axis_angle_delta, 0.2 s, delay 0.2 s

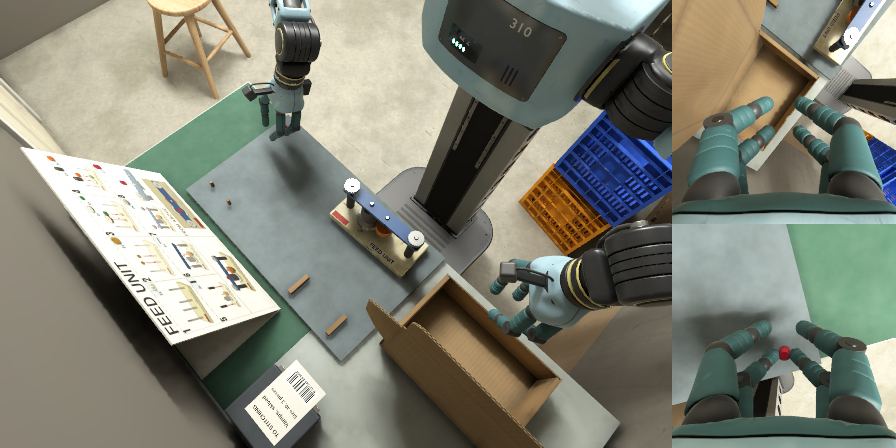R 369 -283 64, 28 -8 -96, -29 -96 0, 24, tips 19 -20 131, 19 20 131, -19 13 133, -19 -13 133. L 396 291 248, 13 -20 -97, -82 -57 1, 21, tips 19 18 131, 19 -19 131, -19 -18 131, -19 18 131. Base. Camera 673 217 847, -28 -28 -92, -73 69 1

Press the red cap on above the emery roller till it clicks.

right position: 0.2 8.9 6.0; rotation: 0.01 0.09 1.00 4.9; index: 0.0 0.0 0.0; middle: 0.0 -2.4 -1.1; ring: 0.0 2.2 -1.1
left position: 0.0 0.1 0.0; rotation: -0.99 -0.17 0.03 0.1; gripper: 2.1; thumb: 0.0 0.0 0.0; index: 0.0 0.1 0.0; middle: 0.0 0.0 0.0; ring: 0.0 0.0 0.0
base: 0.0 0.0 0.0
